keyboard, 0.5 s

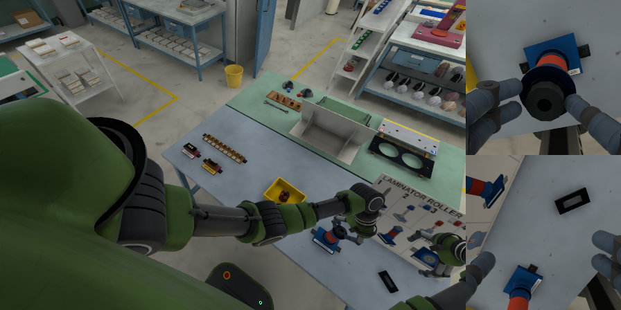R 647 746 108, 0 100 0, -7 0 -100, 86, tips 0 -52 146, 12 51 147, -12 51 147. L 437 798 204, -6 99 10, 46 11 -88, 37, tips 0 28 146, 12 -27 146, -12 -26 147. Base. Camera 1826, 0 81 59, 100 0 0

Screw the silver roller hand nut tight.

L> d1 f1 q48
